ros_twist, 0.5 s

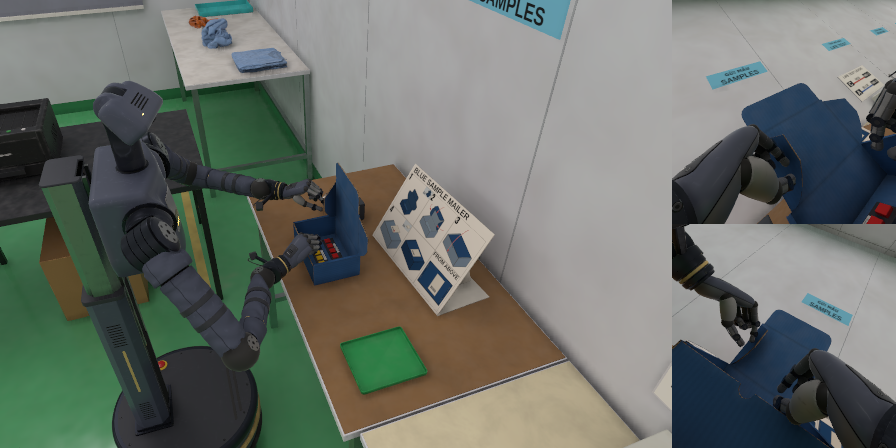R 527 -16 101, 82 34 -46, 43 17 89, 0, tips 15 37 124, 16 57 126, 6 43 74, -10 40 66, -22 39 59. L 580 115 154, 70 -45 -56, -47 30 -83, 4, tips 15 -33 124, 15 -61 126, 6 -44 74, -10 -40 66, -22 -39 60. Base. Camera 202 -1211 1131, 24 76 -61, 95 -31 0

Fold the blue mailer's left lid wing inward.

right_twist: {linear: {x: 0.000, y: 0.001, z: 0.000}, angular: {x: 0.00, y: 0.00, z: 0.00}}
right_gripper: {position: 0.010}
right_thumb: {thumb_x: 0.000, thumb_y: 0.000, thumb_z: 0.000}
right_index: {index_x: 0.000, index_y: 0.000, index_z: 0.000}
right_middle: {middle_x: 0.000, middle_y: 0.000, middle_z: 0.000}
right_ring: {ring_x: 0.000, ring_y: 0.000, ring_z: 0.000}
right_little: {little_x: 0.000, little_y: 0.000, little_z: 0.000}
left_twist: {linear: {x: 0.076, y: -0.048, z: -0.009}, angular: {x: 0.00, y: 0.01, z: 0.08}}
left_gripper: {position: 0.006}
left_thumb: {thumb_x: 0.000, thumb_y: 0.002, thumb_z: 0.000}
left_index: {index_x: 0.000, index_y: 0.000, index_z: 0.000}
left_middle: {middle_x: 0.000, middle_y: 0.000, middle_z: 0.000}
left_ring: {ring_x: 0.000, ring_y: 0.000, ring_z: 0.000}
left_little: {little_x: 0.000, little_y: 0.000, little_z: 0.000}
cmd_vel: {linear: {x: 0.000, y: 0.000}, angular: {z: 0.000}}
